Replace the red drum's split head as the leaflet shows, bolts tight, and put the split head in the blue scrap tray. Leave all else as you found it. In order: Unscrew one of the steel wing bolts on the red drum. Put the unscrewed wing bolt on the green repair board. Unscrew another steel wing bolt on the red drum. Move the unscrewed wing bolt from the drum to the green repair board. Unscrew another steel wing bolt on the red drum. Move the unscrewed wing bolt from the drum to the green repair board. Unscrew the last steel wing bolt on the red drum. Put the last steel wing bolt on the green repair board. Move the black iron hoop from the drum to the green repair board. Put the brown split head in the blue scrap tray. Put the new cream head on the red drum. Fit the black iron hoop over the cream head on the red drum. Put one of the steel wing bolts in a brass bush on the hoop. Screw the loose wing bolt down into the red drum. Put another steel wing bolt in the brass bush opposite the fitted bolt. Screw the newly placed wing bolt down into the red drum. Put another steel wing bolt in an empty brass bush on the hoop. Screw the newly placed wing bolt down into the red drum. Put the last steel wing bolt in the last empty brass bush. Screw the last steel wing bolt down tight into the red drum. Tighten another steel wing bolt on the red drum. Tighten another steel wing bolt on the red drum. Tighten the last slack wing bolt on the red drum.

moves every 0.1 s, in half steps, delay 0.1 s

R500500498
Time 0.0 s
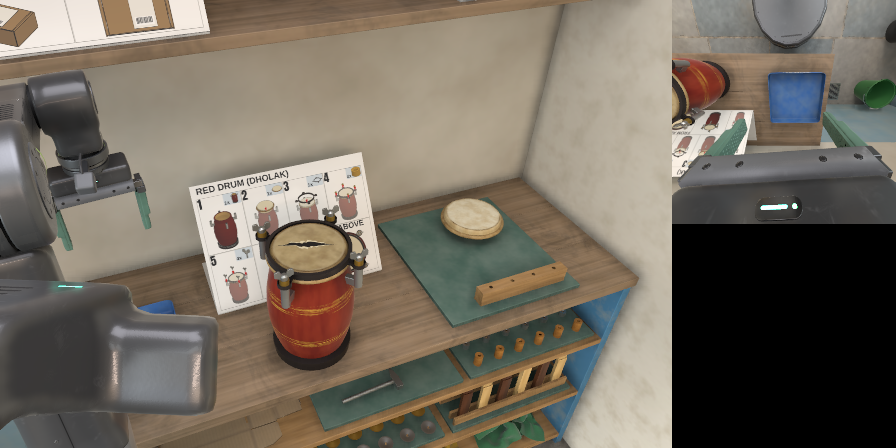C538 R410642425500600500411500454110e433561338

B499498501
B498493502
B496485504
B495477506
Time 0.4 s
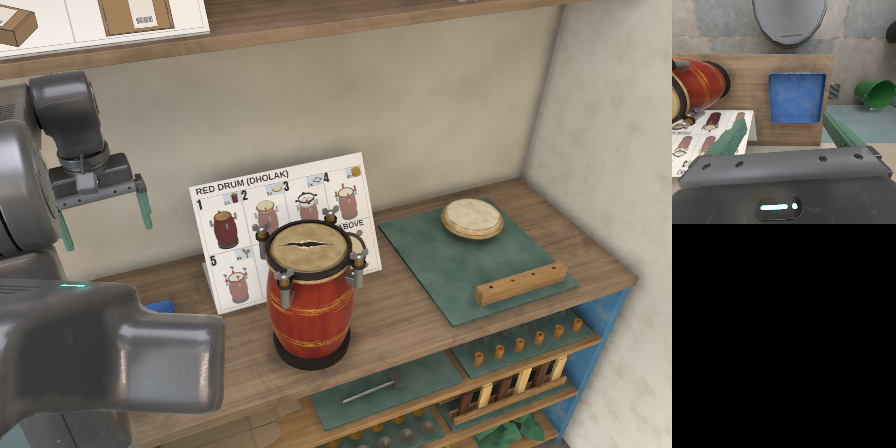C538 R412642425500600500411500454110e436561338

B493470508
R504498501 B491463509
B489457511
B488451513
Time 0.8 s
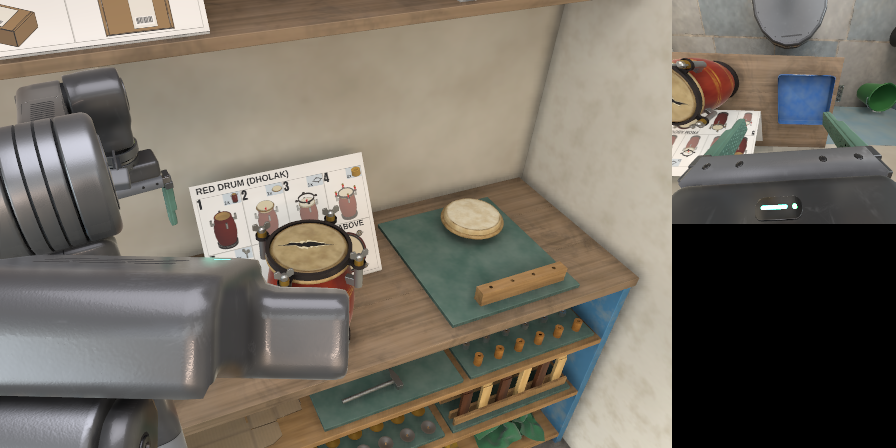C538 R425642428500600500413500451110e450561342

B487446515
B486441516
B485438516
B485435517
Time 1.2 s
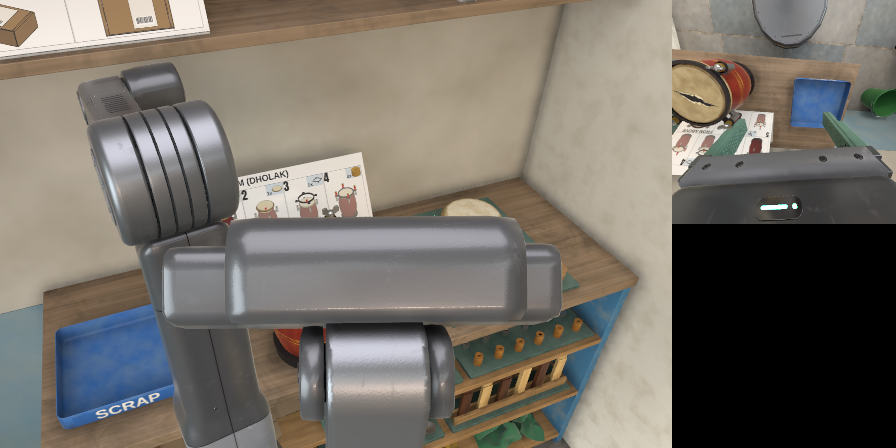C538 R444642433500600500415500447110e474561348

B484432518
B484431518
B483431518
B483431518
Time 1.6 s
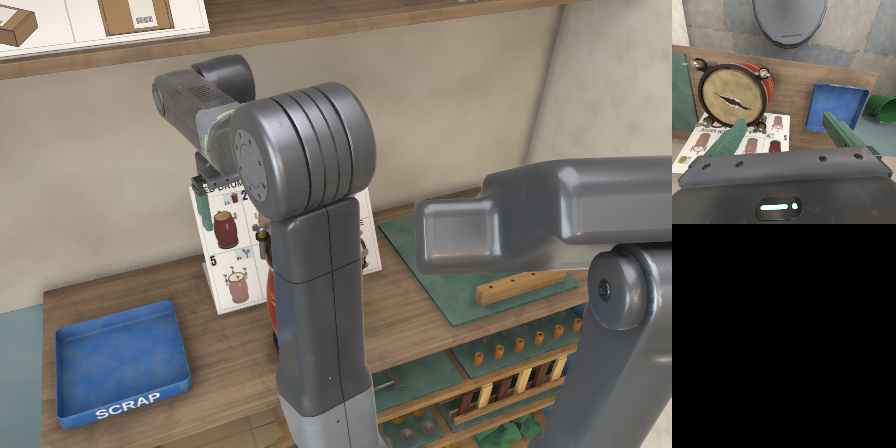C538 R467642441500600500418500443110e501561358

B484432518
B485434518
B485437517
B486441516
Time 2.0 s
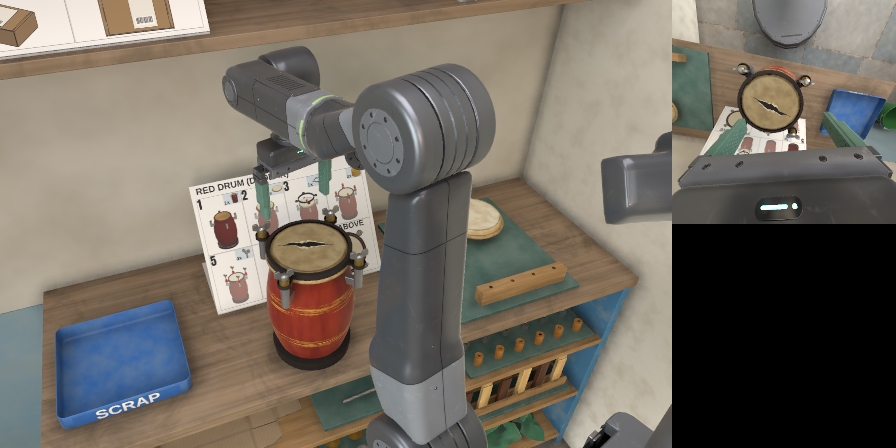C538 R489642449500600500421500438110e527561368

B487445514
B488450513
B489456512
B491462510
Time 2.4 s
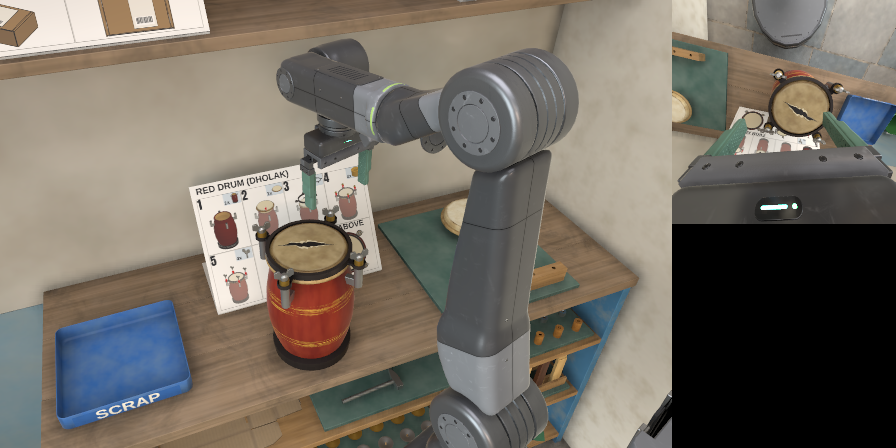C538 R505642457500600500424500435110e547561377

B492469508
B494476506
B496483505
B498491503
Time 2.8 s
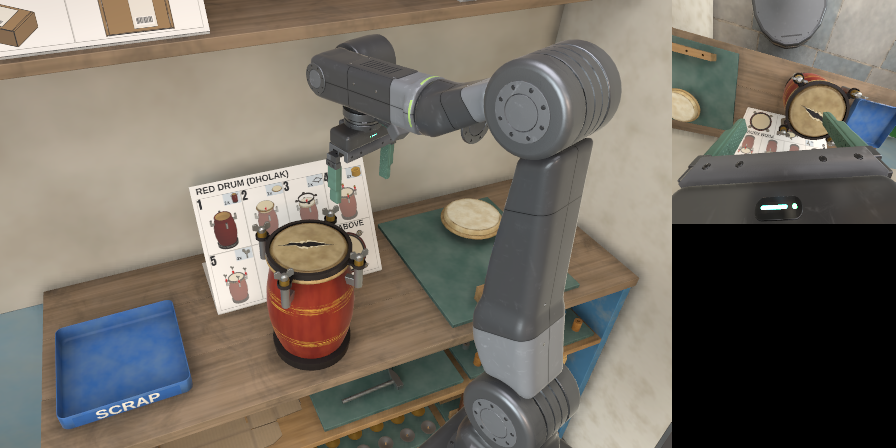C538 R514642460500600500425500434110e557561382

hold
hold
hold
hold
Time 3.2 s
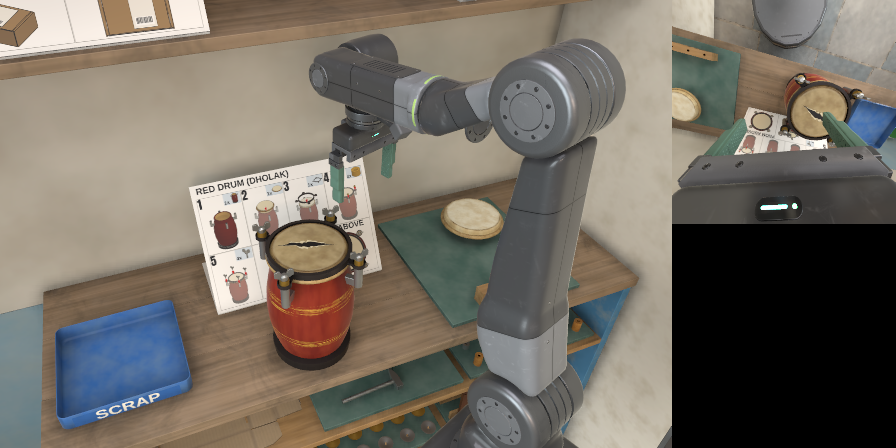C538 R513642460500600500425500433110e557561382

hold
R501502494500514500495
R500504490500532500481
R497508483500554500500
R498512479500572500476
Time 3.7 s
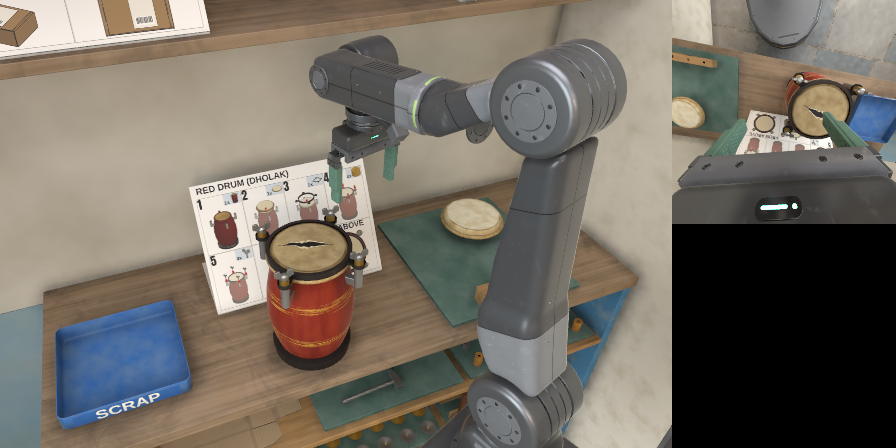C538 R513642459500600500415500447092e558560381

R498514477500580500500
R498514477500582500487
R499514475500584500500
R497512475500584500486
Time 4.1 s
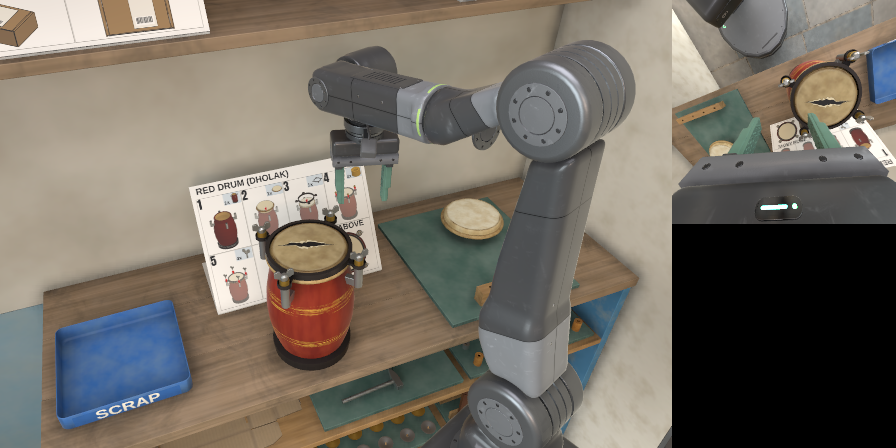C538 R513646455500600500400500504064e559560378

R497512475500584500500
R498514477500584500489
R498512479500578500500
R498510481500570500493
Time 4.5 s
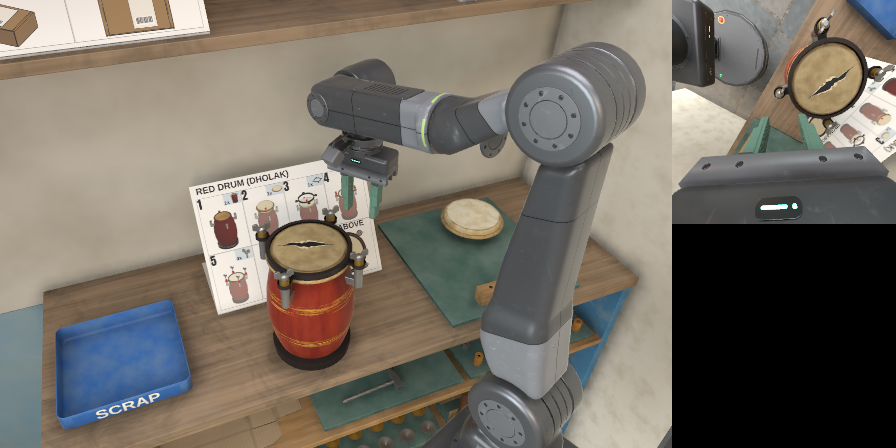C538 R512649450500600500422500563039e560560376

R499510484500558500500
R500508488500546500500
R500504490500530500500
R499502494500518500500
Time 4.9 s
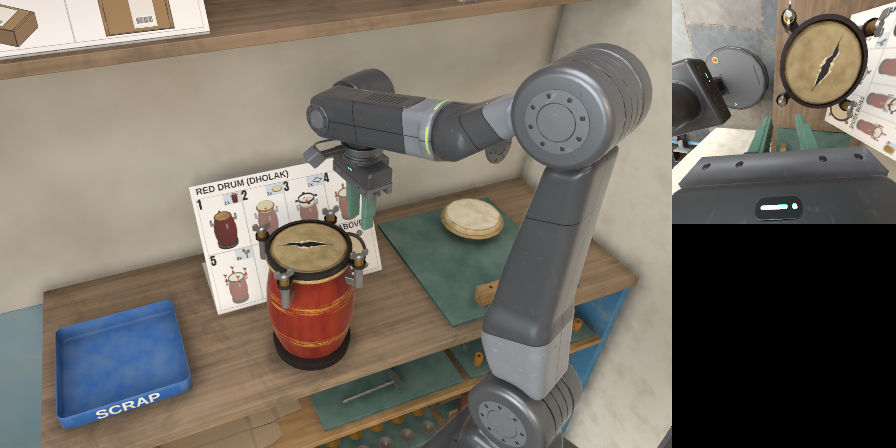C538 R512651446501600500453500588032e561560375

hold
R500500500500502500497
hold
hold
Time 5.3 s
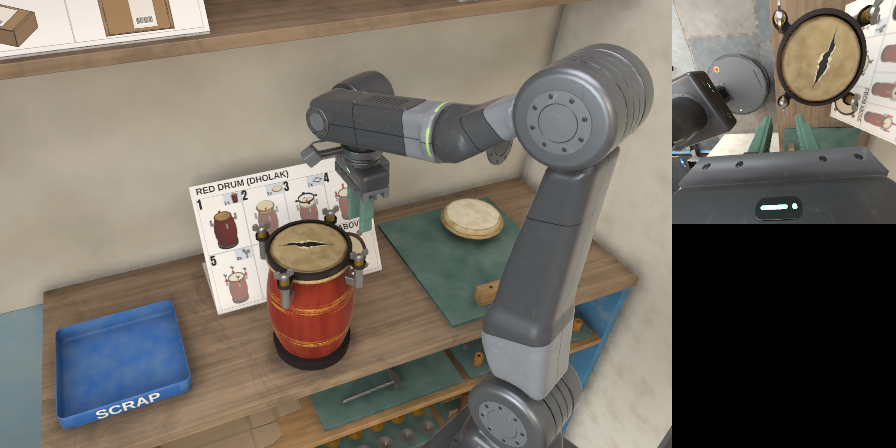C538 R512651446501600500458500591032e561560375

hold
hold
hold
hold
R502530498
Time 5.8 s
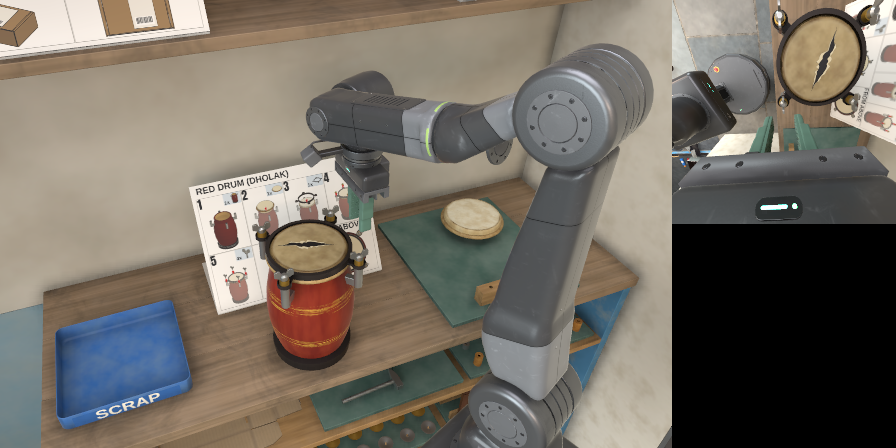C538 R512651446501600500458500591029e561560375

R502560498
R502564500
R502548500
R502526500
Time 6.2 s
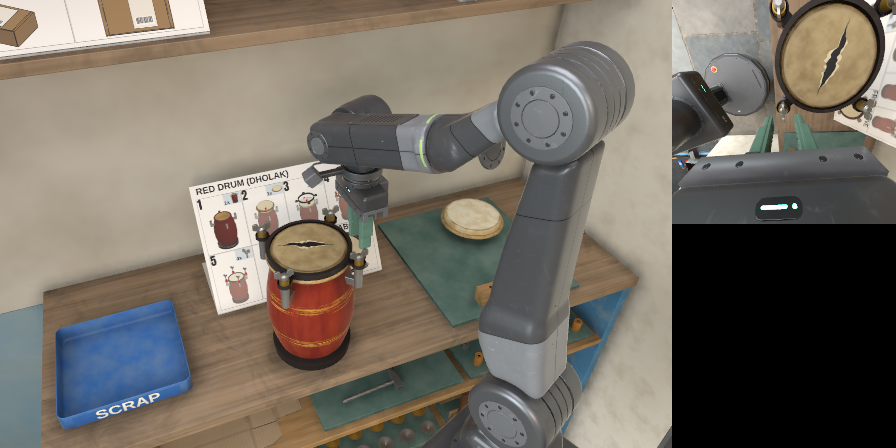C538 R512663446501600500458501591029e557560379

hold
hold
hold
hold
R501514496500500500496
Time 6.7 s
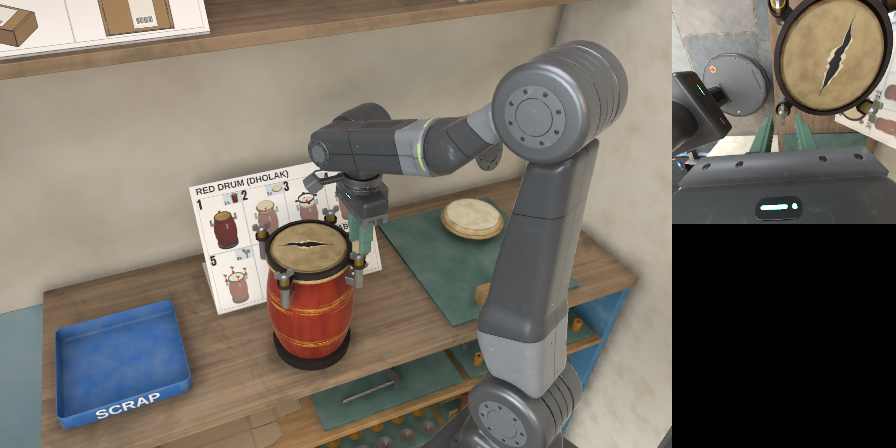C538 R512664446501600500458500591029e557560379

R499526496
R499528496
R500524498
R502514500
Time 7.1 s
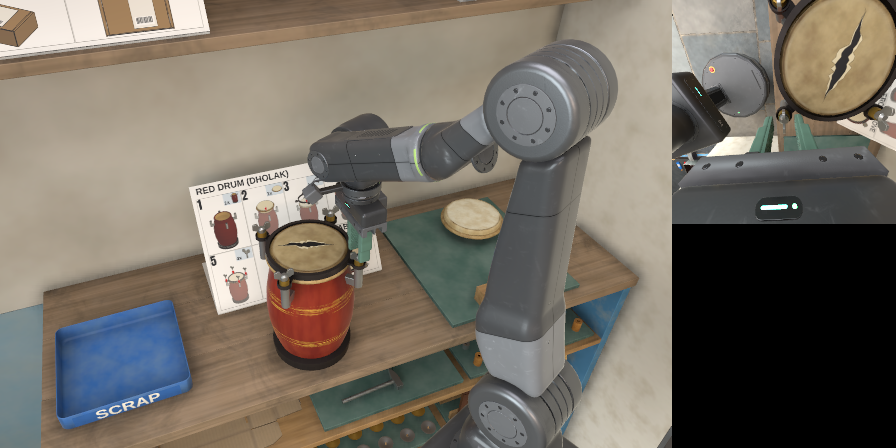C538 R512670446501600500458501591029e555561381

hold
R500500498500500502472
R500500498
hold
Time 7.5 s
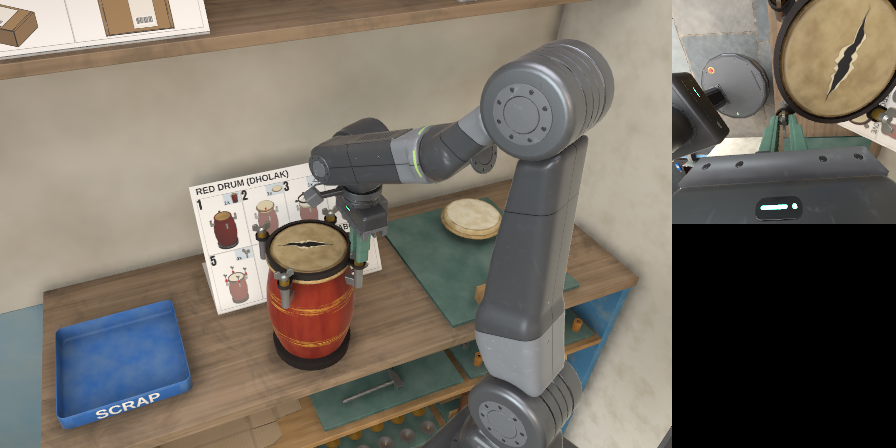C538 R512670446500600499458500591012e555561382

R500500498502492500500
R500500498502454500500
R500500498500412500500
R500500500500392500500
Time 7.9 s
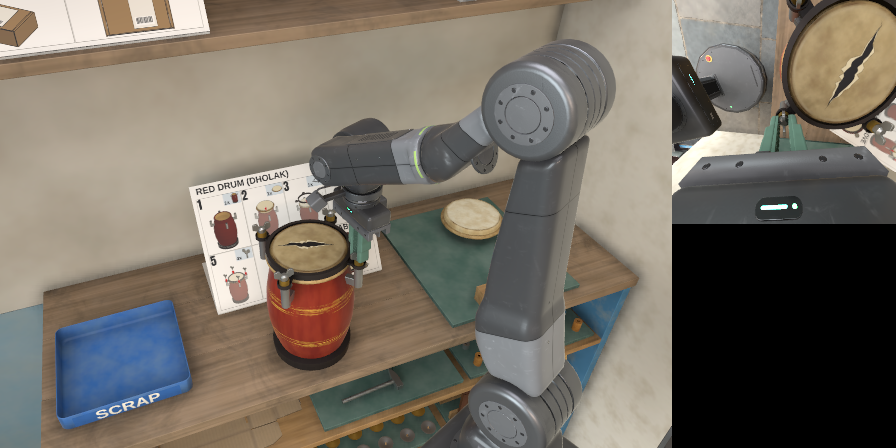C538 R512670446500600500430500571012e555561381

R500500500500390500500
R500500500500390500500
R500500500500390500500
R500500500500388500500
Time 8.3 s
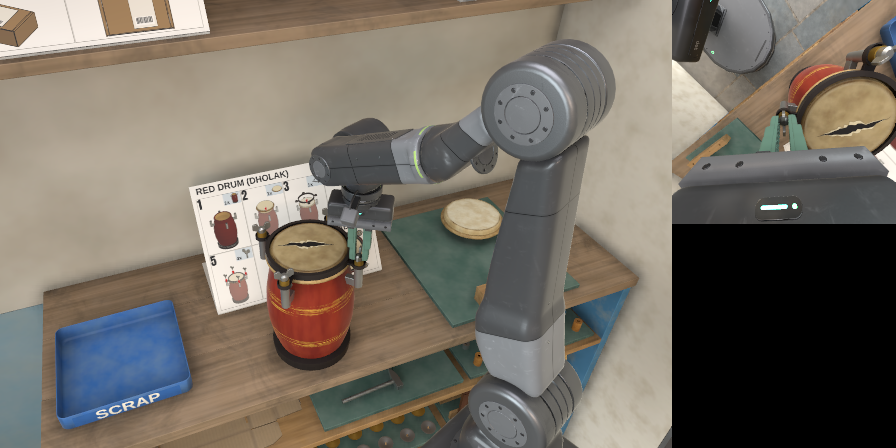C538 R512670446500600500400500496012e555561381

R500500500500396500530
R500500500500436500500
R500500500500476500500
hold
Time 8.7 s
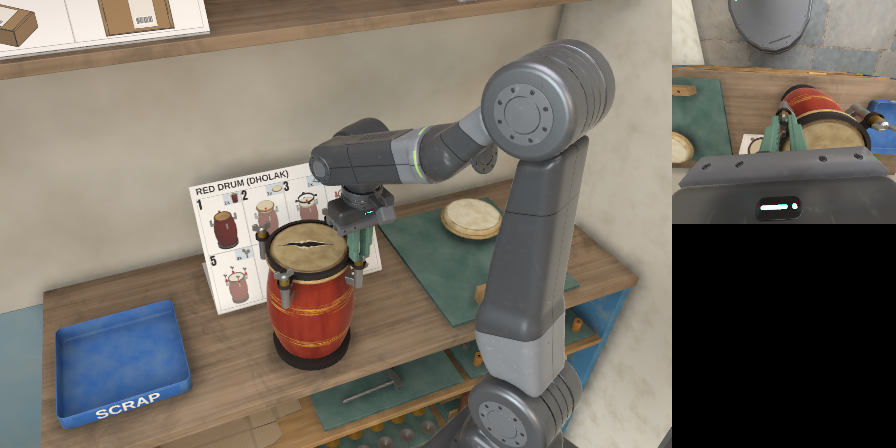C538 R512670446500600500414500448020e555561381

hold
hold
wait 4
R503498496
hold
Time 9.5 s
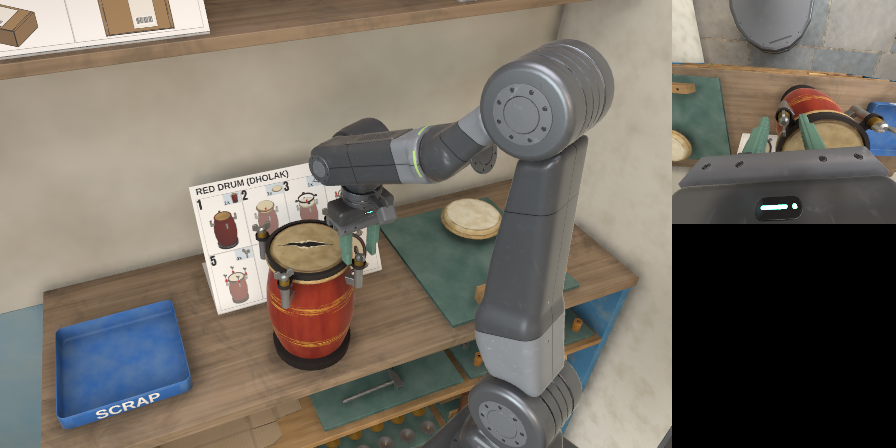C538 R512670446500600500414500448042e555561381

R500500498
hold
hold
R482498511
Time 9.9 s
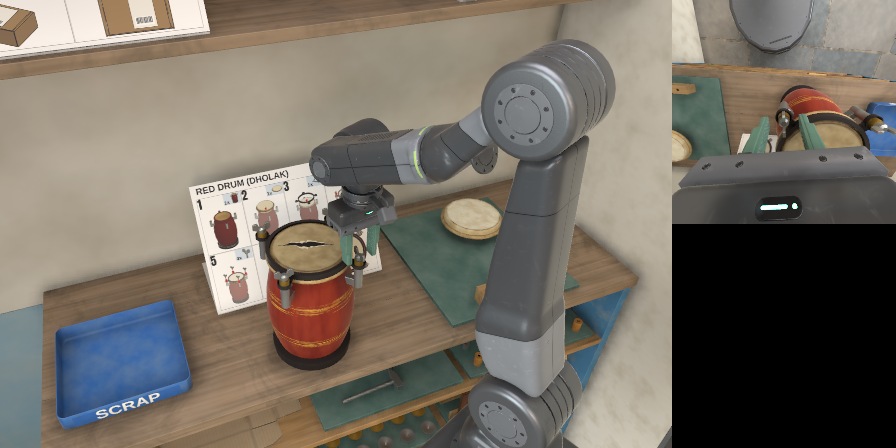C538 R512671446500600500414500448042e555561381

R463496521500502500500
R462498519500508500500
R471498504500516500500
R468498485500518500500
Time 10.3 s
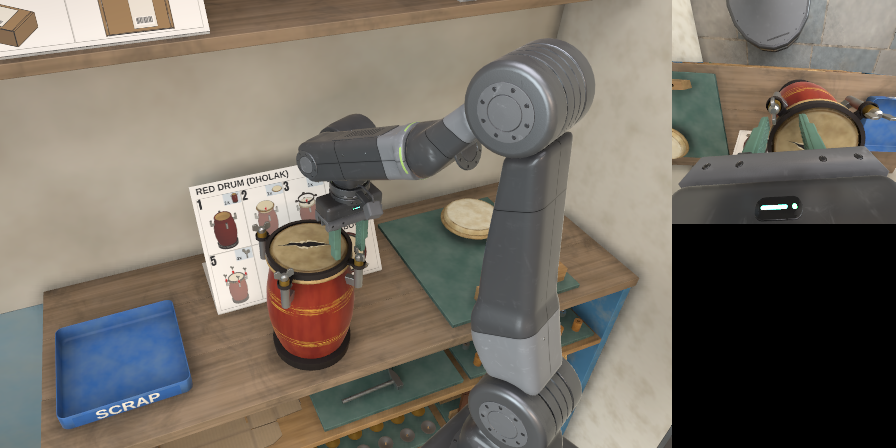C538 R505670449500600500412500452042e550562385

R465498471502518500500
R482498470502520500500
R508498473500520502500
R519500467500518502500
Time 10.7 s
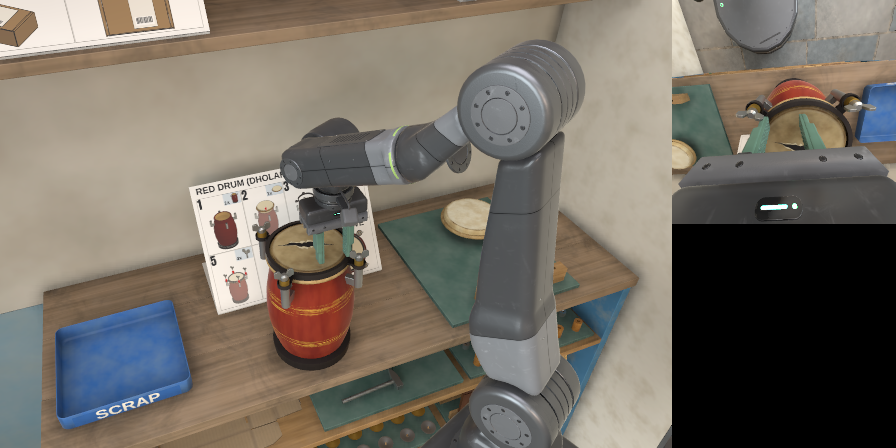C538 R501670444500600501406501466042e551562382

R522500462500518500500
R522498472498520500500
R524498493498520500500
R534500511500520500500
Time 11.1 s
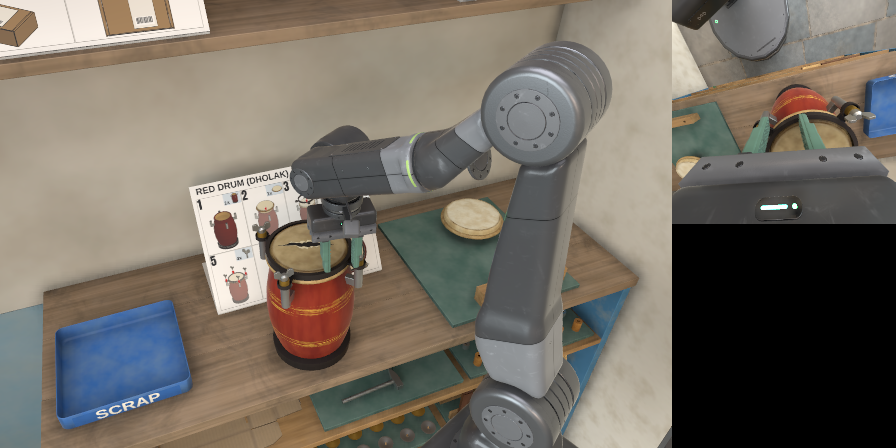C538 R505670438500600500402500479042e555560379

R542500523500520500500
R527500530500518500500
R503500535500518498500
R495500544500518498500
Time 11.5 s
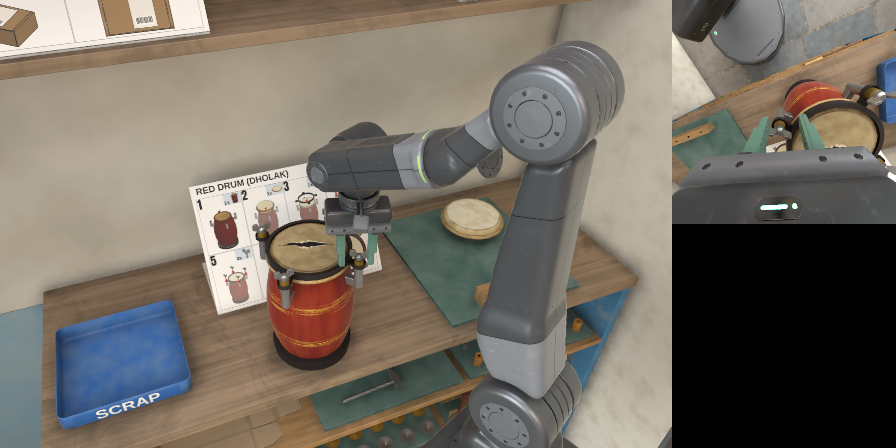C538 R511670443499600500400499493042e555561381

R494500550500518500500
R488498538500520500500
R480498520500520500500
R466498505502518500500
